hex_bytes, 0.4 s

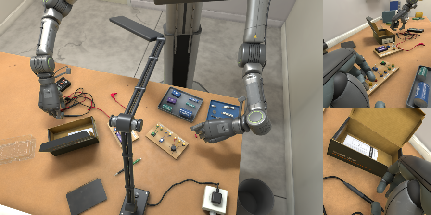R -490 923 574, -1 100 4, 10 4 -99, 9, tips 21 37 128, 21 75 130, 8 52 89, -12 48 78, -25 46 71. L 159 866 459, -33 85 42, 92 18 34, 27, tips 19 -24 128, 19 -87 130, 8 -52 88, -12 -48 78, -26 -47 71. Camera 960, -1 84 54, 100 1 0

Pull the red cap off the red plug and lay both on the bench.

88C8508ED81481B81CEBC800800800800800800800800800800800800800800800800800800800800800C22800800800800800800800800800800800800800800800
